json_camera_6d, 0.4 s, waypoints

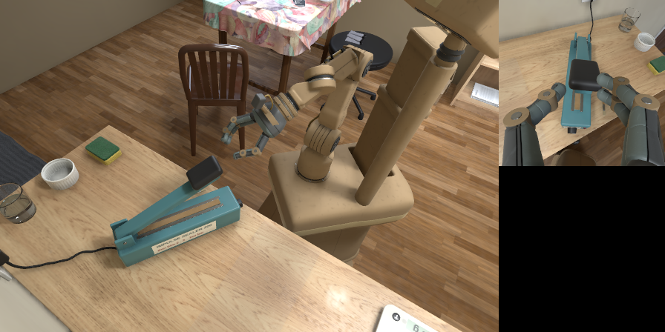R -35 -43 676, -80 58 15, -50 -78 39, 31, tips 0 -24 122, 10 22 123, -10 22 123. Camera 790, 5 -63 -77
{"arm": {"position": [-0.035, -0.043, 0.676], "rotation": [-0.342, -0.240, -0.909, -0.496, -0.775, 0.391], "gripper": 0.031, "thumb": [0.000, -0.024, 0.122], "index": [0.010, 0.022, 0.123], "middle": [-0.010, 0.022, 0.123]}}

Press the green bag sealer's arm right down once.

{"arm": {"position": [-0.077, -0.021, 0.675], "rotation": [-0.477, -0.034, -0.878, -0.605, -0.713, 0.356], "gripper": 0.031, "thumb": [0.000, -0.023, 0.122], "index": [0.010, 0.022, 0.123], "middle": [-0.010, 0.022, 0.123]}}
